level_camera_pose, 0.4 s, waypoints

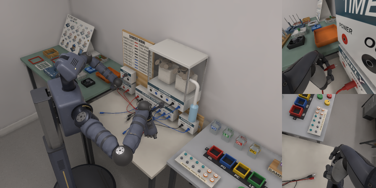R 67 1074 1028, -8 85 51, 42 50 -76, 9, tips 18 30 106, 18 64 108, 7 43 74, -10 40 66, -22 39 60. L -184 1285 1739, 28 91 29, 71 1 -71, 1, tips 19 -35 106, 19 -56 107, 7 -45 62, -10 -44 55, -22 -42 50. Base. Camera 2133, 1 61 79, 100 -1 0
R517768507492585551542550424009t500500500i500500500m500500500r500500500l500500500 L454821685528591529571501429001t500500500i500500500m500500500r500500500l500500500 B500500500

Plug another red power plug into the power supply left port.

Rt500501500l501501500 L456824687529591529570500428000t502475481i506524480r499499499l501500500
